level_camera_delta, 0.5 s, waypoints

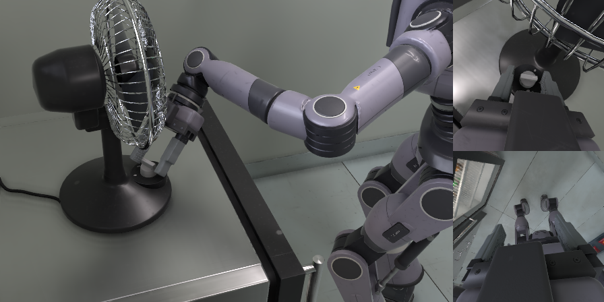R 243 555 1332, 0 100 0, 44 0 90, 94. L -114 728 878, -46 65 -61, -80 0 60, 52. Camera 789, 3 62 78, 100 -4 0

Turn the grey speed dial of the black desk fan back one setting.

L518473525500508500523
